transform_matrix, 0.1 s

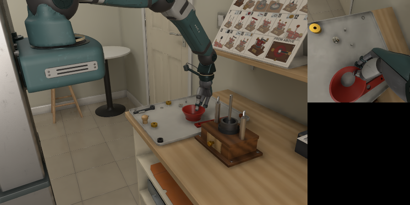R 610 150 36, -57 -20 -80, 76 26 -60, 0, tips 15 39 124, 25 52 125, 6 54 125. Base. Camera -37 -667 525, 42 81 -40, 88 -48 -4
matrix: -0.327 0.756 -0.567 0.610 0.945 0.261 -0.196 0.150 0.000 -0.600 -0.800 0.036; gripper: 0.000; thumb: 0.015 0.039 0.124; index: 0.025 0.052 0.125; middle: 0.006 0.054 0.125
base: 0.000 0.000 0.000

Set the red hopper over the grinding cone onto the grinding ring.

matrix: -0.327 0.756 -0.568 0.610 0.945 0.260 -0.198 0.150 -0.003 -0.601 -0.799 0.050; thumb: 0.018 0.064 0.113; index: 0.021 0.040 0.120; middle: 0.005 0.043 0.119
